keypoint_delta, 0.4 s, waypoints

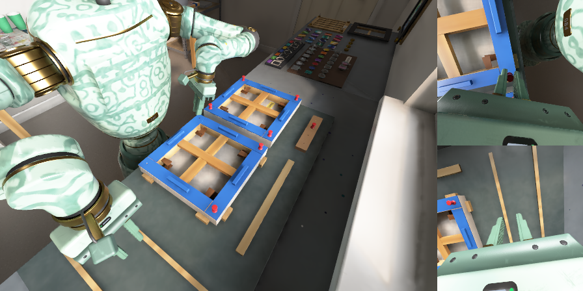R -166 403 101, 17 98 -13, -56 -2 -83, 27. L -75 469 578, -22 97 -13, -50 0 86, 13. Base. Camera 562, 1 76 65, 100 -1 0

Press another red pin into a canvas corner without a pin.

R500501501500499500500499500 L501508500506500489493500511 B500500500
